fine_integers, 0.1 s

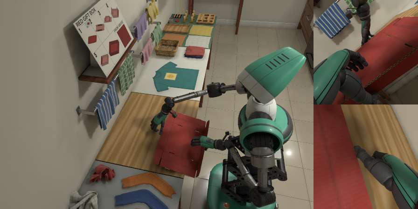R 618 -51 14, -11 -10 -99, 75 65 -15, 0, tips 77 85 82, 23 80 105, 4 84 111, -13 78 106, -32 69 92. L 347 45 21, 52 -7 -85, -84 15 -53, 68, tips 16 0 121, 21 -83 125, 4 -82 125, -13 -84 122, -27 -84 109. Base. Camera 289 1028 1303, 23 -70 -68, -96 -26 -6
61810,-5144,1365,-12772,-27989,2156,0,7705,8540,8155,2314,8019,10487,444,8406,11145,-1346,7809,10559,-3167,6909,9158,34735,4528,2082,-17446,20776,-5759,6758,1631,-12,12131,2075,-8295,12520,436,-8246,12536,-1272,-8363,12172,-2743,-8445,10916,0,0,0

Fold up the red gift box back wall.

61849,-5129,1360,-12734,-28033,2161,0,7141,9049,8162,2323,8055,10487,441,8391,11140,-1348,7794,10555,-3151,6907,9178,34777,4525,2094,-17438,20769,-5778,6158,1524,-732,12238,2065,-8373,12516,441,-8257,12531,-1269,-8387,12166,-2749,-8458,10918,2,-1,0
